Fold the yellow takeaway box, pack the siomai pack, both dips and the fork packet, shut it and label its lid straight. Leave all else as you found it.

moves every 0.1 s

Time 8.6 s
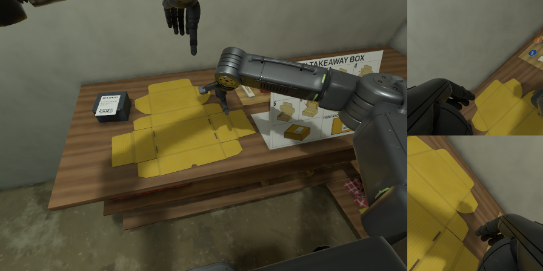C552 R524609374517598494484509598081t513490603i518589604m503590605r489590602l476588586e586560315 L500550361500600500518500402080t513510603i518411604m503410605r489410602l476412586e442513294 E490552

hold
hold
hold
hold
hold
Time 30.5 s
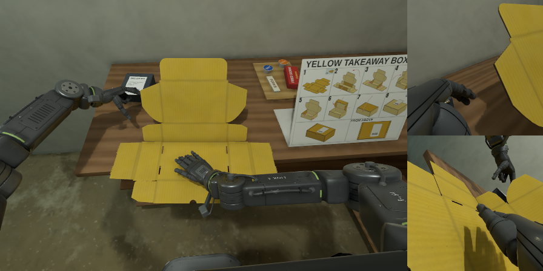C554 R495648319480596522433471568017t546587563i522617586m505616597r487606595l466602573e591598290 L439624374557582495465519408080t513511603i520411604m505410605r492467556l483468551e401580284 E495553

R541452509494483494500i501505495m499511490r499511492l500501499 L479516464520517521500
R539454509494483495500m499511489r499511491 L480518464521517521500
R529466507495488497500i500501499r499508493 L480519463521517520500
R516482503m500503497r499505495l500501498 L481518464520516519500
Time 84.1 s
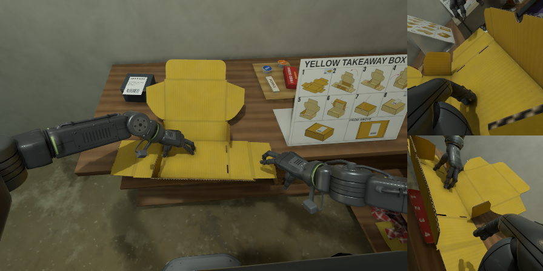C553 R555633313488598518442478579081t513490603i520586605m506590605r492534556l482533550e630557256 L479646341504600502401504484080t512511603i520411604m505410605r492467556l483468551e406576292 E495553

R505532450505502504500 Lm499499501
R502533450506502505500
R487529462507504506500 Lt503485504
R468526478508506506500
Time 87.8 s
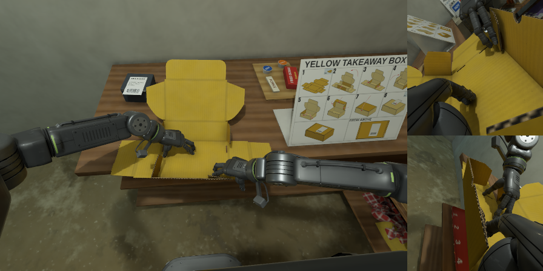C553 R522643315493600505414492551081t513490603i520590604m506589605r492534556l482533550e614580282 L480646341504600502401504484080t513511603i520411604m505410606r492467556l483468551e406576292 E495553

Re499526477
Re497526477
hold
Ri500499500e498511490
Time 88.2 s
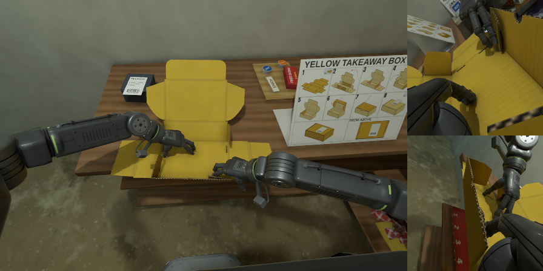C553 R522643314493600505414492551081t513490603i520590604m506589605r492534556l482533550e614589274 L480647341504600502401504484080t513511603i520411604m505410606r492467556l483468551e406576292 E495553

hold
Lm499500500
hold
Ri501501499 Lt502484504
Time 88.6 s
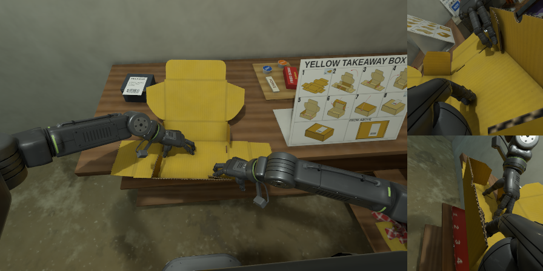C553 R522644314493600505414492551081t513490603i519588605m506589605r492534556l482533550e613590273 L480647341503600502401504484080t513511603i520411604m505410604r492467556l483468551e406576292 E495553

R501499505500499500500
R504492517499498501500
R508481527497497502500i502503498
R510466528493499504500i501504498 Lm499500502
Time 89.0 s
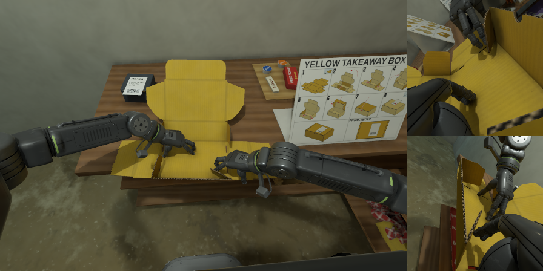C553 R523641319492600504413491549081t513490603i520586605m506589605r492534556l482533550e614587276 L480647341504600502401504484080t512511603i520411604m505410604r492467556l483468551e406576293 E495553

R515457521488502506500i500504499 Lt502485504
R525457510483508508500
R539466501480514509500i500502499
R552481493479520510500 Lm499500502
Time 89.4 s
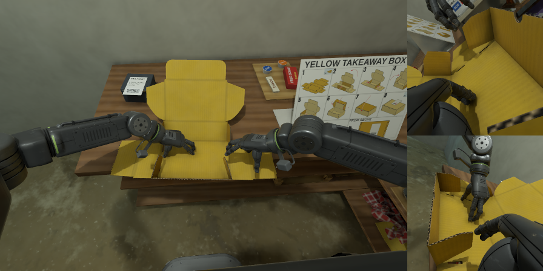C553 R533626322482597485420494560081t513490603i520589604m506589605r492534556l482533550e619576276 L480647341504600502401504484080t513511603i520411604m505410605r492467556l483468551e406576292 E495553

R561494488479523509500
R565504486480523509500
R565511487481520509500 Lt502486503
R562522489482515509500
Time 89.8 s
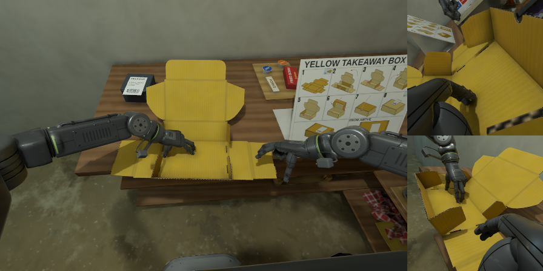C553 R552626318467590471437502577081t513490603i520589604m506589605r492534556l482533550e628562262 L480647341504600502401504484080t512511603i520411604m505410605r492467556l483468551e406576292 E495553

R558532492484509510500 Lm499499502
R555539494486505510500
R547538495488503510500 Lt503485504
R530526497
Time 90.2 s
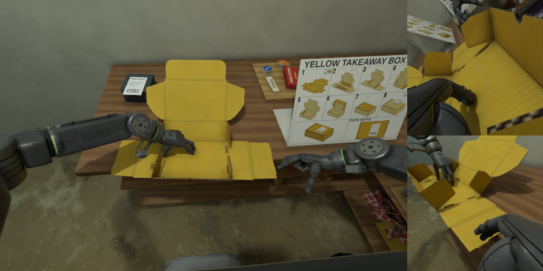C553 R573639314452577458443509582081t513490603i520589604m506589605r492534556l482533550e629561258 L480647341504600502401505484080t512511603i520411604m505411606r492467556l483468551e406576292 E495553

R514512499
hold
R500501501
hold
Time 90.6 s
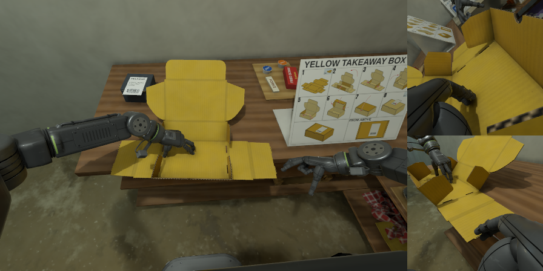C553 R575640314451576457443510582081t513490603i520589604m506589605r492534556l482533550e629562259 L480647341505600502401505484080t512511603i520411604m505411606r492467556l483468551e406576292 E495553

R500507501499500501500 Lm499499501
R502524501496500505500
R498540501494501508500 Lm499498500
R485545501495501507500
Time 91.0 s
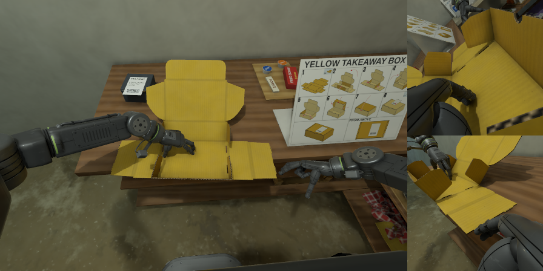C553 R575647314448572455443510582081t513490603i520589604m506589605r492534556l482533550e627568260 L480647341504600502401505484080t512511603i520411604m505411606r492467556l483468551e406576292 E495553

R473537501
R469518501
R474500502
R484481502
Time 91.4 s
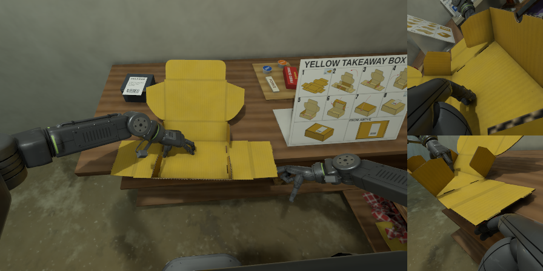C553 R565654313445569453443510582081t513490603i520589604m506589605r492534556l482533550e624577263 L480647341504600502401504484080t513511603i520411604m505411605r492467556l483468551e406576292 E495553

R491469502 Lt503485504
R493462501501502498500
R491462501502506496500
R484463500505513492500
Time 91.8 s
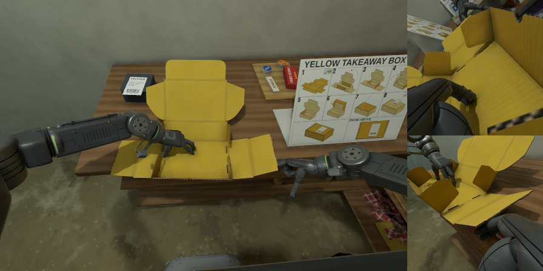C553 R562642314446573457447511584081t513490603i520589604m506589605r492534556l482533550e627568261 L480647341504600502401504484080t513511603i520411604m505410605r492467556l483468551e406576292 E495553

R479466501506519490500
R476471501507519492500
R477477503507517495500
R478481504506515496500i500499500
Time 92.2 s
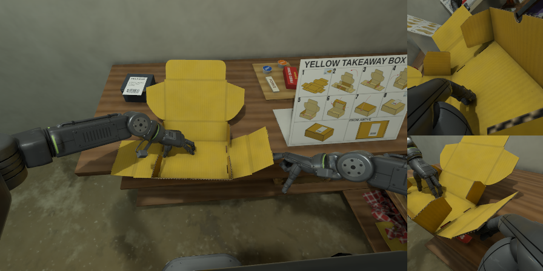C553 R554632314447581475468508594081t513490603i520589604m506589605r492534556l482533550e630558257 L480647341504600502401504484080t513511603i520411604m505410605r492467556l483468551e406576292 E495553

R475484507505515497500i499498500 Lt503486503
R471485511505516498500i499497501
R469488514507518500500i500496501 Lm499498502
R468492513510521503500i500495502e493528511
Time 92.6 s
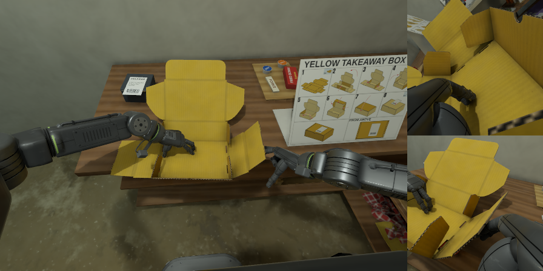C553 R544627317446583491487502599081t513490603i519584605m506589605r492534556l482533550e629561259 L480647341504600502401504484080t513512603i520411604m505410605r492467556l483468551e406576293 E495553

R469496511514522506500
R470500507517521510500i501498501 Lt503485504
R472504503520520512500i501500500
R474508499521519511500i502501499 Lm499498501
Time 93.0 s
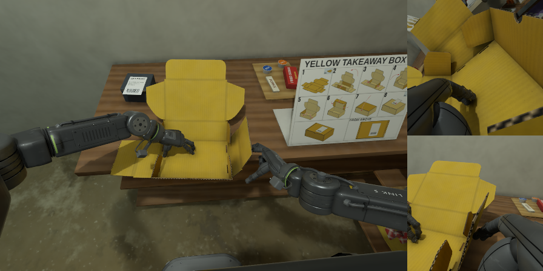C553 R534626320438575523513481597081t513490603i519581606m506589605r492534556l482533550e625575260 L480646341504600502401504484080t513511603i520411604m505410606r492467556l483468551e406576292 E495553

R474510496523519508500i502502499
R474513493524518505500
R478511496520517500500
R485507506511513493500 Lm499498500
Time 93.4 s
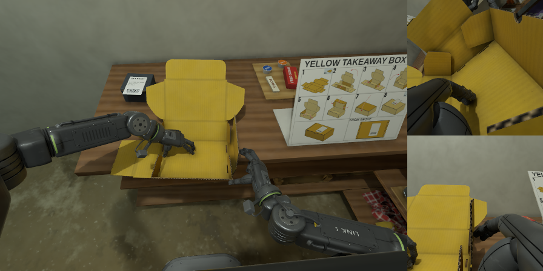C553 R526629319443562554534458584081t513490603i520584605m506589605r492534556l482533550e615597254 L480646342504600502401504484080t513511603i520411604m505410606r492467556l483468551e406576292 E495553

R493502517501510488500i500498501
R497500525495508486500i500497501
R494498523495504483500e482511523
R487496516497497479500e484507525
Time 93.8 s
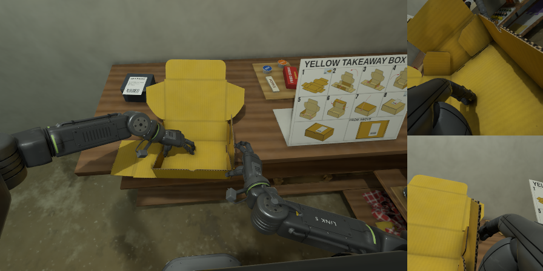C553 R524629326459572556533454583081t512488603i519581606m506589605r492534556l482533550e607605258 L480646341504600502401504484080t513511603i520411604m505410605r492467556l483468551e406576293 E495553

R480495509500488476500i500499500e489502526 Lt503486503
R478496505500481477500
R476498505498476480500t501503501i502498500 Lm500498501
R473502506493474484500i503497501
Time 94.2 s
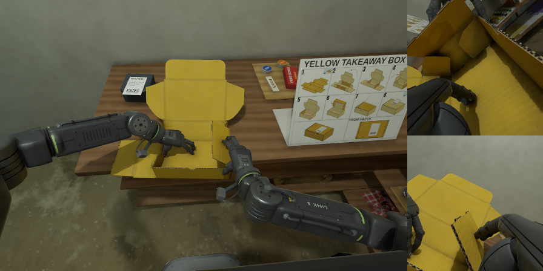C553 R518627328469581549506450586081t512487602i517583605m506589605r492534556l482533550e604604267 L479646342504600502401504484080t512512603i520411604m505411605r492467556l483468551e406576293 E495553

R476504506491477489500i503497501
R485504504493485494500t502505502i503497501
Ri502496501 Lt503485504
R498502502t502506502i502496501
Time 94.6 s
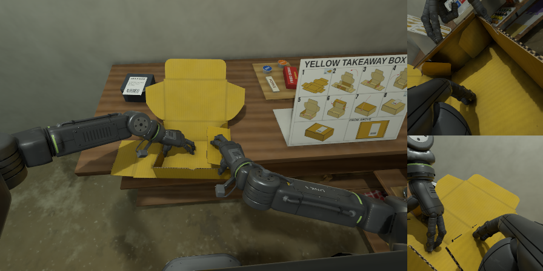C553 R512628328468588537483457589081t513487602i520583606m506589605r492534556l482533550e604601273 L480646342503600502401504484080t513511603i520411604m505410605r492467556l483468551e406575293 E495553

Rt501507502
Rt501507502 Lm500498502
L500504499
Rt501507502 L499484500
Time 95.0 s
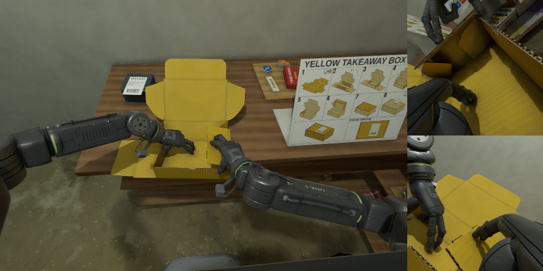C553 R512628328468588536483457589081t513488603i520582606m506589605r492534556l482533550e604601273 L479646341504600501401504484080t513508604i520411604m505409606r492467556l483468551e406575292 E495553

L500463501t503487503
R500502500t500507502i500497500 L499445502t502493501m500501499e489470502
L490444500499497499500t499508498m500502499
Rt499504501i498496501 L473457498496491496500t497513497
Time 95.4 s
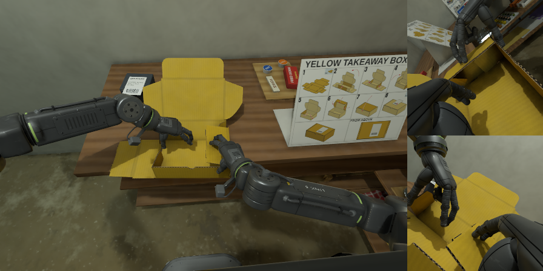C554 R512628327468588536483457589080t514493604i521582606m506589605r492534556l482533550e604601272 L477629341504600501402504482078t515502606i520411604m505410606r492467556l483468551e401567291 E495553

Ri498494501 L454474498493483492500
Rt499501500 L439489498491477489500
Rt499500500i498496501 L432498497490474488500e464500457
Rt499500499i498495501 L429501496489473488500
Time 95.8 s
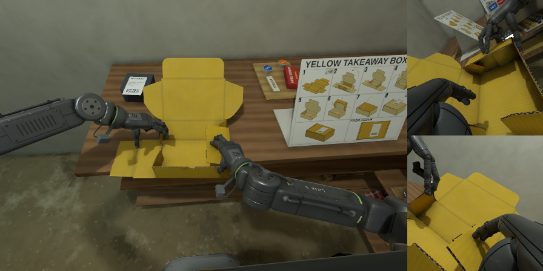C554 R512628327468588536482457589080t513493604i520581606m506589605r492534556l482533550e604601272 L461625340516599494409512459080t513510604i520411604m505410606r492467556l483468551e389565278 E495553

Rt499499499i499495501 L432503498489473488500t500501500
Rt500499499i499496501 L437507503487472487500
Rt500498500 L453514512485473484500
Rt500498500i500497500 L477523524481476480500
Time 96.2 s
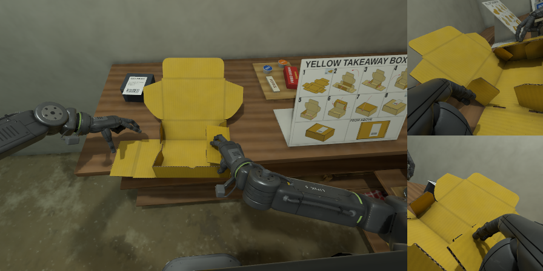C554 R512628327468588536482457589081t512491603i519581606m506589605r492534556l482533550e604601272 L438628342539591486434517427080t513511603i520411604m505410606r492467556l483468551e382567266 E495553

Rt500498500 L499531534479479478500
Ri500498500 L516536541478481477500
Ri500496501 L528537539480485479500e551548537
Ri500495501 L541535530484490482500e556548533
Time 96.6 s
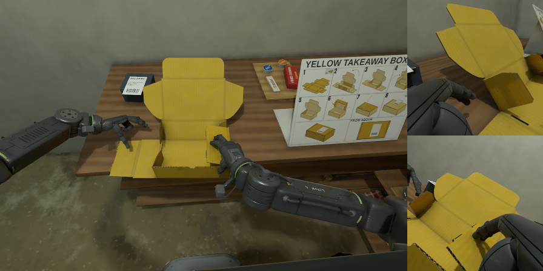C554 R512628327468588536482457589081t512489603i519581606m506589605r492534556l482533550e604601272 L443639355565572476455511411080t513511603i520411604m505410606r492467556l483468551e394580277 E495553

L550529518489495487500e550538524
Ri499497500 L553518508
L545508501503499497500
L528502496511500497500
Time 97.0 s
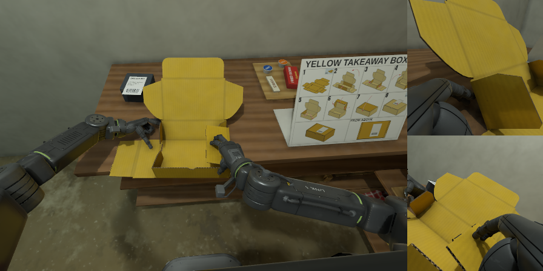C554 R512628327468588536483457589081t513489603i519581606m506589605r492534556l482533550e604601272 L460645358572564474459511410080t513510603i520411604m505410606r492467556l483468551e407590283 E495553

Ri499497501 L512501493517501496500
Ri499496501 L503501492520502495500e503522481
L502501491523504496500t497499500e505522482
Ri500496501 L504499489525508496500t494499500e508519487
